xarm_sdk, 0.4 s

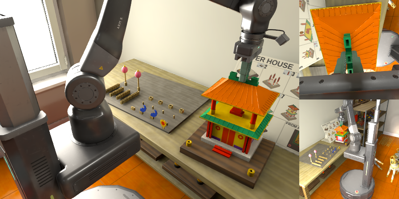R 461 -330 305, -1 0 -100, -100 -8 1, 12. Base. Camera -261 -605 651, 61 61 -52, 70 -72 -2
arm.set_servo_cartesian([461.1, -330.0, 304.6, 179.7, 0.0, -85.1])
arm.set_gripper_position(95)
base.move(0.0, 0.0, 0.0)

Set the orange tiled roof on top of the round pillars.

arm.set_servo_cartesian([461.8, -330.3, 295.2, 180.1, -0.4, -85.1])
arm.set_gripper_position(52)
